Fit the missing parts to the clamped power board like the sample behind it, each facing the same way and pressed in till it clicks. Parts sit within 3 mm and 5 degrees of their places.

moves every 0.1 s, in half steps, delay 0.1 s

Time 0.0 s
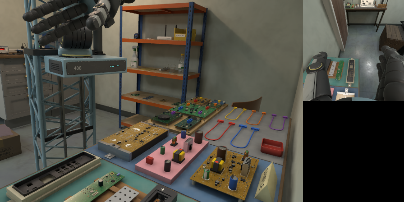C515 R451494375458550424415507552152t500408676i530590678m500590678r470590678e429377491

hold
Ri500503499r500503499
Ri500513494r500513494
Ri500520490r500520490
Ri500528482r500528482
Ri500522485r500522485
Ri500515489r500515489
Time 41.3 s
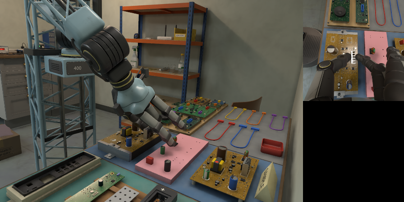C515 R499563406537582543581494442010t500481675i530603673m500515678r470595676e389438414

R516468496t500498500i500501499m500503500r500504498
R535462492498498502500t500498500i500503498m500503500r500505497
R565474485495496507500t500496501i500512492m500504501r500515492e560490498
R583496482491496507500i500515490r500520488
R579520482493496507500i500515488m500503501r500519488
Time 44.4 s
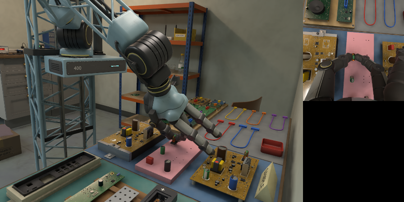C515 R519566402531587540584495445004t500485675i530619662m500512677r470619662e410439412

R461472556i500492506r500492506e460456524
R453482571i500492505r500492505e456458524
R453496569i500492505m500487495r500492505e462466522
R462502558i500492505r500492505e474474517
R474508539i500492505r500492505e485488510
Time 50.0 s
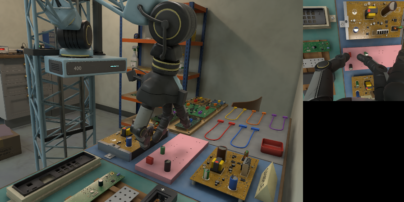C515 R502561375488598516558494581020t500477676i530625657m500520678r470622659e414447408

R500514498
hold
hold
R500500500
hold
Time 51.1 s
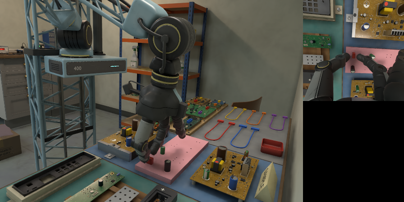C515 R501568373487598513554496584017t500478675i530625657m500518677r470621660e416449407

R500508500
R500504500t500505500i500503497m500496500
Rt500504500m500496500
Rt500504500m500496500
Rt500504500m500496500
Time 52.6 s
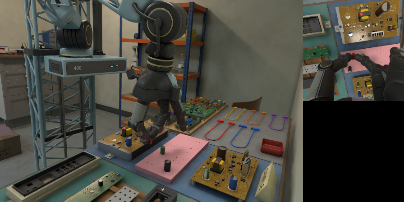C515 R500557386493598516578495563005t500484675i530608670m500512677r470607671e409434415

R484482584502568500500i500498501r500499501e474438539
R486488586502566500500i500497501r500496502e480436544
R486492586502566500500i500498501e487434548
R486494586502566500500i500497501r500502499
R486498584502566500500i500496502
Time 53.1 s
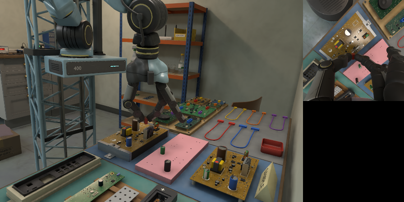C515 R497553408504599517600495506005t500484675i530603673m500512677r470598676e406416427

R486502584502566500500
R486508584502564498500i500496502
R488516578502560498500
R489532555502542500500
R497544528502520500500i500498501e528506497
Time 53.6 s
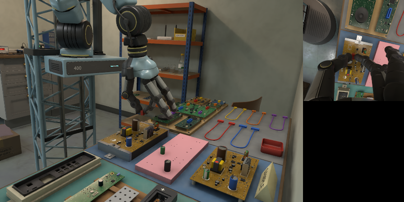C515 R494556429513598512587495450005t500484675i530598675m500512677r470606672e412401442

R499540508502506500500e518518482
R498526500500502500500e513514485
R500512502
hold
hold
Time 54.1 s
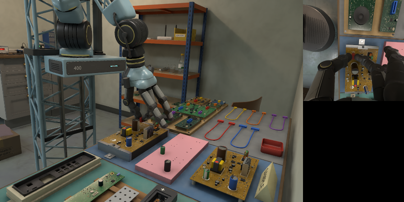C515 R493564432514598512584495445005t500484675i530596676m500512677r470606672e415404439

hold
R500502498500496502500
R500504496500492502500
R500506496500494502500
R498506500
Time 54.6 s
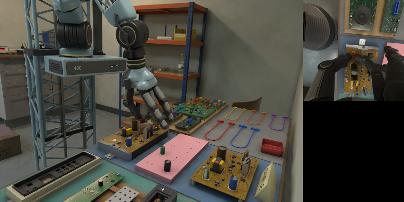C515 R493564431512598513586496449005t500484675i530596676m500512677r470606672e416405438

R500506502
R500506500
R500506500
R500506500
hold
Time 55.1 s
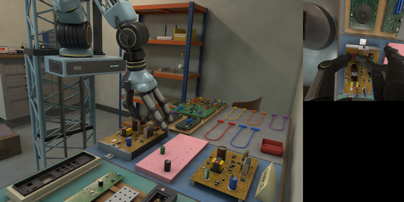C515 R493566431512598512586496449005t500484675i530596676m500512677r470606672e417406437

hold
R500498500
R500494498
R500490498
R500488500
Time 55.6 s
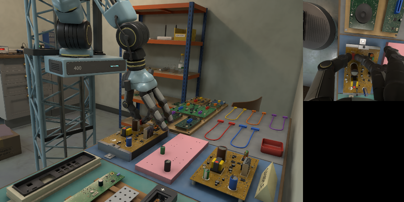C515 R493565431512598513586496449005t500484675i530596676m500512677r470606672e416405438

R500490500
R500492500
hold
hold
hold
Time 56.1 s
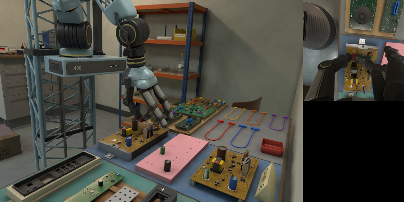C515 R493563431512598512586496449005t500484675i530596676m500512677r470606672e415404439

R500504502500502504500
R500508504501504506500
R502510504
R500508502
R500508500
R500508500
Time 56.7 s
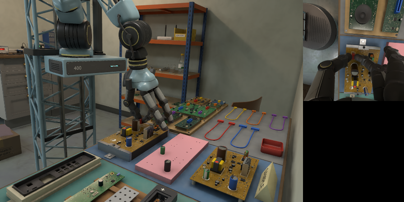C515 R493565431510599513585499447005t500484675i530596676m500512677r470606672e418405438

R500506500
R500504500
hold
hold
hold
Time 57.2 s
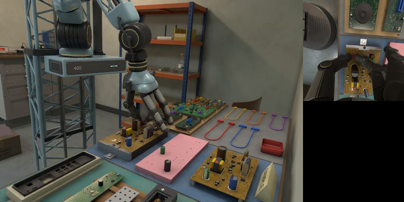C515 R493566431510599513585499447005t500484675i530596676m500512677r470606672e419405438

R500506500t500511496m500486495
R500510500t500517492i500502499m500476488r500504497
R500512500t500521490i500501499m500471485r500503498
R500514500i500500499m500470484r500502498
R500514500i500498500
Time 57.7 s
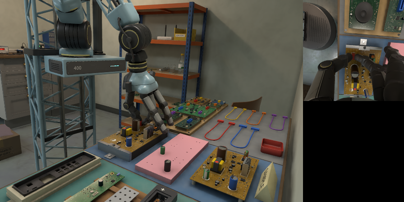C515 R493567431510599512585498447003t500485675i530597675m500512677r470606671e420406437

Rt500519491m500470484r500502499
R500508500i500499501
R500504500
R500500500
R500498500
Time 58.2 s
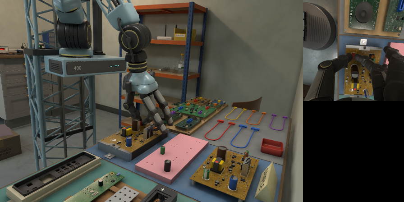C515 R493567431510599513585498447003t500485675i530595676m500512677r470606671e419406437

R500498500
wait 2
Rt500510496m500484493r500501500
R500500500t500501500m500499500
Rt500499500m500501500
R500496500r500500501
R500490500t500499499m500500499r500498502
R500480498502500500500m500500499r500498501
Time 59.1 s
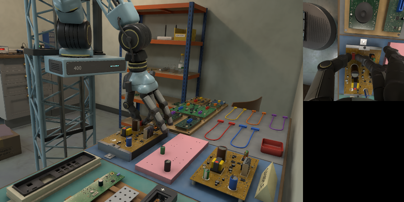C515 R493566431510599513585498447008t500483675i530595676m500514678r470607671e419405438

R503466490504502498500t500499499m500501499r500499500e466498499
R507458473506504495500t500498500i500511494m500503500r500508494
R517458448511506491500t500494501i500517491m500507501r500514490
R527464425517508486500t500493501i500520488m500507501r500515489
R531476408520510484500t500494501i500516489m500506501r500512491
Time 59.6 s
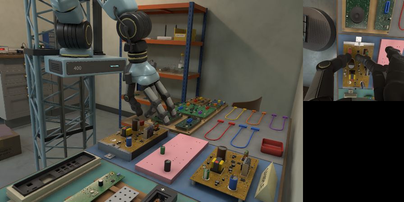C515 R496557424515597518583498444014t500480675i530607670m500518677r470613666e407409434

R531486404522510482500i500513490r500508493
R533496404522512482500i500510492r500505496e446596427
R532506402520512482500e455602430
R533516406520512480500
R532524414518510480500
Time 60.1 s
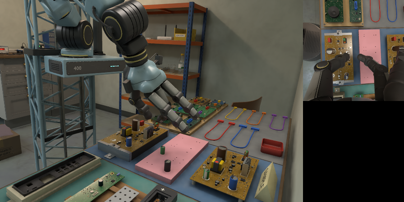C515 R505554399532589533577497436023t500476675i530624658m500522678r470625657e395433416

R522536436513508487500i500501499
R514542460507506491500
R508536483
R501526494
R500514500
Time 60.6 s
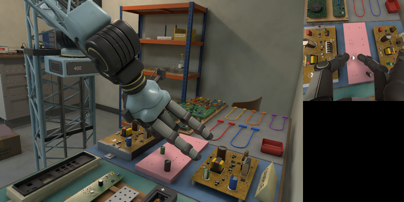C515 R509563386542582539573495432023t500476675i530625657m500522678r470624657e394448408

hold
hold
hold
R500504500
R500510500t500501500m500499500
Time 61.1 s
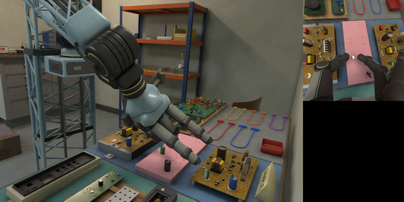C515 R509564386542582539573495432023t500476675i530625657m500522678r470624657e394448408

R500516502t500499500m500499500
R500520502t500503500i500498502m500495499r500499501
R500518500t500500501i500500499m500499500r500500499
R500514500t500504500i500500499m500497500
R500508500t500504500i500501499m500497501r500501499
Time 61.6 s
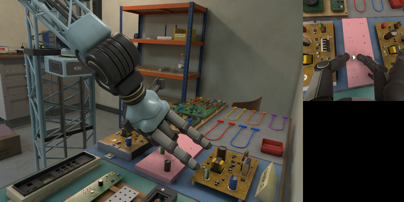C515 R509568387542582539573495432019t500477676i530623658m500519677r470623659e395451407

R500504500t500505500
R500502500t500505500m500496500
Rt500504500m500495500
Rt500505500m500495500
Rt500501500i500499501m500497499
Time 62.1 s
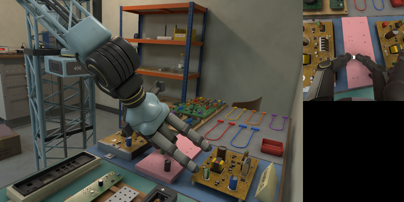C515 R509569387542582539573495432010t500482676i530625657m500516679r470623659e395451407

R500498500t500504498i500495504m500493496r500499500
R500490500t500506497i500493506m500488495r500495504
R500478500502502498500t500507497i500493506m500489495r500492507
R496462502500508498500t500508497i500492506m500488496r500493505e481476512
R490450503500518500500i500492506r500495504e472458521
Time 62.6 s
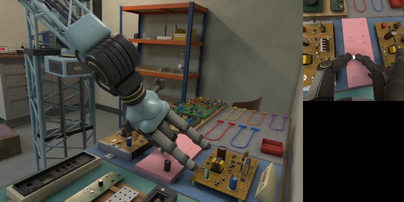C515 R509566387543582539572495431008t500483676i530618662m500514678r470615666e393448408

R483454508500538500500i500492506r500495503
R475470513500558500500i500492505r500493504
R469482515500568500500i500492505r500495503
R470486517500570500500i500492505r500494504
R471490515500570500500i500492505r500493504
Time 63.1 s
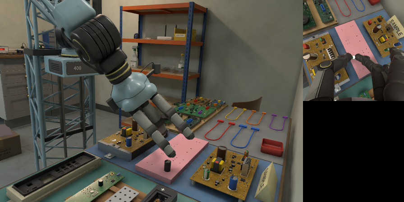C515 R504557389555582516534495406008t500483676i530606671m500514678r470606671e385427421

R473492515500568498500i500493504r500495503
R474494517500568498500
R473496515500570500500
R475498515500568502500
R477498514500564502500
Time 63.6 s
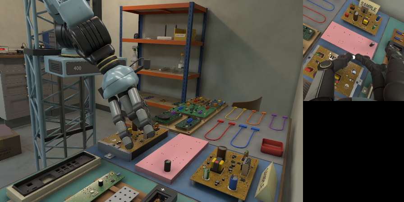C515 R496556392554582480471496404008t500483676i530599675m500514678r470601674e397406437

R479498512498560502500
R481498512498558502500
R485500512500558502500
R483502510500556502500
R483502510500556502500
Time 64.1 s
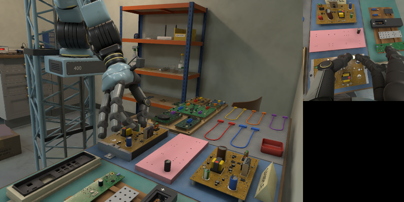C515 R490555395535582454425496434008t500483676i530599675m500514678r470601674e420396450

R485502510498558502500
R485504512500560502500
R485506512500560502500
R485506510500562502500e562508516
R485508510500564502500e555514505
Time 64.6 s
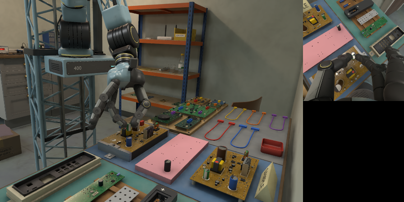C515 R484556397507582443402496483008t500483676i530599675m500514678r470601674e438394457

R485510510500568502500e550520495
R483512510502570502500
R485516510502570502500
R485518508502564502500
R488522505502554500500
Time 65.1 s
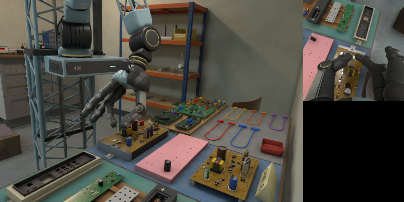C515 R477559400471582450410495544008t500483676i530599675m500514678r470601674e448401454

R492522503500544500500
R496522500500528500500
R498518500500514500500
R500510500500506500500
hold
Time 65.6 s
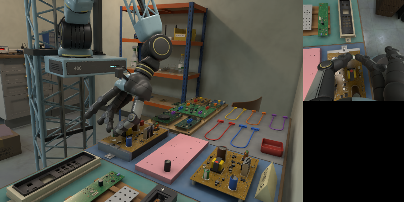C515 R474564401458582461427495568008t500483676i530599675m500514678r470601674e452406449

R502500500
hold
hold
R502502500500506500500
R502504500502512502500
